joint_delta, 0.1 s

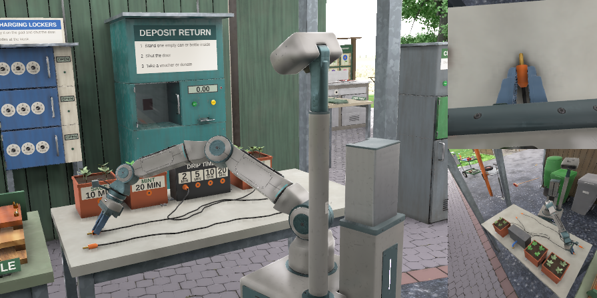R joints -11 56 35 61 -4 44 -47, 676 428 17, 14 55 -82, 97 -25 0, 14. Torso joints 365. Base. Camera -768 1105 602, 73 -66 -20, -67 -74 -4

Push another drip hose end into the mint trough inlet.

R504486501500503513504487 B500500500
